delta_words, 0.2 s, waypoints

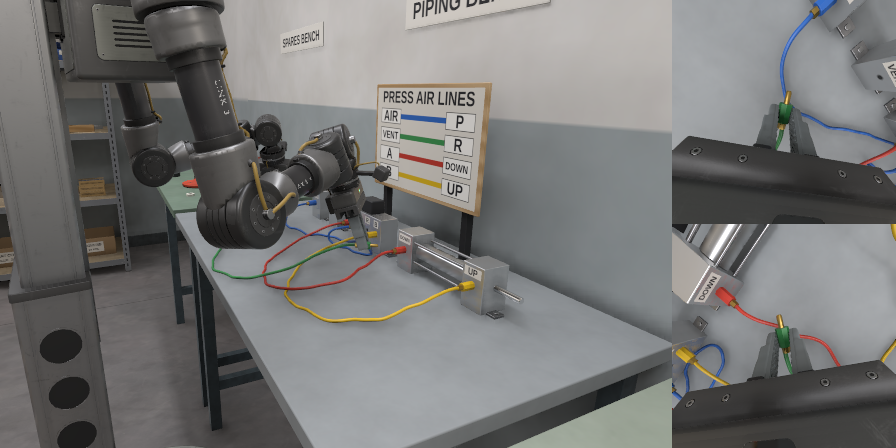R 57 304 923, 31 95 -1, -18 4 -98, 15. L -157 306 1317, 11 97 23, 89 0 -45, 15. Base. Camera 394, 0 28 96, 100 -1 0

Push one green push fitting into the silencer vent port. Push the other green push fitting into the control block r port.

R left 10 down 1 away 105 tipnear 1 ccw 15 tipleft 1 close 15 L right 61 up 1 near 7 cw 16 close 15 B501500500
